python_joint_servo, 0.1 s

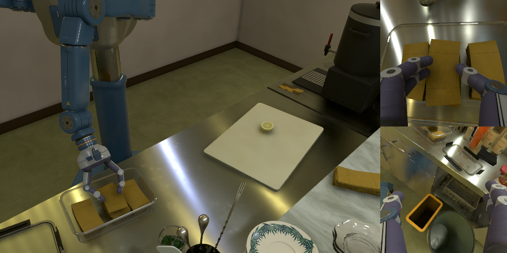R joints 111 37 67 49 -68 -68, 625 -321 165, 29 81 -52, 94 -12 33, 126, tips 0 -75 146, 12 74 147, -12 74 147. L joints 111 -18 88 -91 -32 -131, 648 228 67, 47 49 -73, 62 -78 -12, 37, tips 0 28 145, 12 -24 146, -12 -29 147. Torso joints 838. Camera 1290 490 816, -80 -5 -60, -9 100 4
right.servo_j([1.941, 0.645, 1.170, 0.853, -1.183, -1.179])
right.gripper.move(0.126)
right.move_thumb(0.000, -0.075, 0.146)
right.move_index(0.012, 0.074, 0.147)
right.move_middle(-0.012, 0.074, 0.147)
left.servo_j([1.933, -0.313, 1.539, -1.596, -0.554, -2.283])
left.gripper.move(0.037)
left.move_thumb(0.000, 0.028, 0.145)
left.move_index(0.012, -0.024, 0.146)
left.move_middle(-0.012, -0.029, 0.147)
torso.move(0.838)

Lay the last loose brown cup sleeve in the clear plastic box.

right.servo_j([1.943, 0.647, 1.172, 0.852, -1.182, -1.181])
left.servo_j([2.026, -0.328, 1.605, -1.544, -0.526, -2.326])
left.gripper.move(0.067)
left.move_thumb(0.000, 0.046, 0.145)
left.move_index(0.012, -0.045, 0.147)
left.move_middle(-0.012, -0.044, 0.147)
